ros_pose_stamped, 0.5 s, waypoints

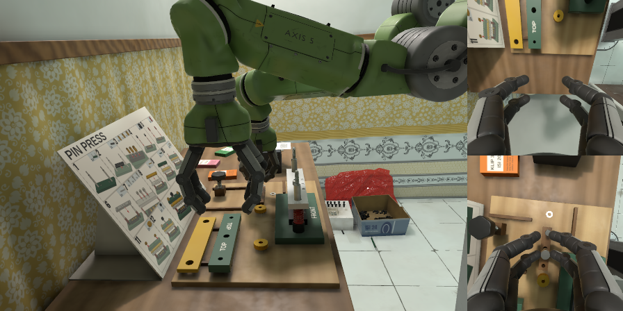R 464 -129 79, 5 -34 -94, -99 -13 0, 12, tips 18 -14 147, 18 14 147, -18 15 147, -18 -15 147. L 485 275 196, 0 0 -100, -100 0 0, 52, tips 18 34 147, 18 -34 147, -18 -34 146, -18 34 147. Base. Camera 393 753 420, 14 -94 -31, -99 -12 -9
right_pose: {position: {x: 0.4644, y: -0.1290, z: 0.0790}, orientation: {x: 0.741, y: -0.649, z: 0.132, w: 0.114}}
right_gripper: {position: 0.0117}
right_thumb: {thumb_x: 0.0184, thumb_y: -0.0140, thumb_z: 0.1466}
right_index: {index_x: 0.0184, index_y: 0.0137, index_z: 0.1467}
right_middle: {middle_x: -0.0184, middle_y: 0.0150, middle_z: 0.1469}
right_ring: {ring_x: -0.0184, ring_y: -0.0150, ring_z: 0.1470}
left_pose: {position: {x: 0.4851, y: 0.2754, z: 0.1957}, orientation: {x: -0.708, y: 0.706, z: -0.001, w: 0.001}}
left_gripper: {position: 0.0521}
left_thumb: {thumb_x: 0.0184, thumb_y: 0.0342, thumb_z: 0.1467}
left_index: {index_x: 0.0184, index_y: -0.0339, index_z: 0.1468}
left_middle: {middle_x: -0.0184, middle_y: -0.0338, middle_z: 0.1462}
left_ring: {ring_x: -0.0184, ring_y: 0.0341, ring_z: 0.1466}
base: {forward: 0.0000, left: 0.0000, turn_left: 0.000}

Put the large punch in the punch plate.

right_pose: {position: {x: 0.4313, y: -0.1015, z: 0.1672}, orientation: {x: 0.732, y: -0.656, z: 0.163, w: 0.078}}
right_thumb: {thumb_x: 0.0184, thumb_y: -0.0142, thumb_z: 0.1468}
right_index: {index_x: 0.0184, index_y: 0.0137, index_z: 0.1472}
right_middle: {middle_x: -0.0184, middle_y: 0.0110, middle_z: 0.1459}
right_ring: {ring_x: -0.0184, ring_y: -0.0110, ring_z: 0.1450}
left_pose: {position: {x: 0.4848, y: 0.2754, z: 0.1958}, orientation: {x: -0.708, y: 0.706, z: -0.001, w: 0.001}}
left_gripper: {position: 0.0530}
left_thumb: {thumb_x: 0.0184, thumb_y: 0.0350, thumb_z: 0.1467}
left_index: {index_x: 0.0184, index_y: -0.0342, index_z: 0.1468}
left_middle: {middle_x: -0.0184, middle_y: -0.0341, middle_z: 0.1463}
base: {forward: 0.0001, left: 0.0000, turn_left: 0.000}
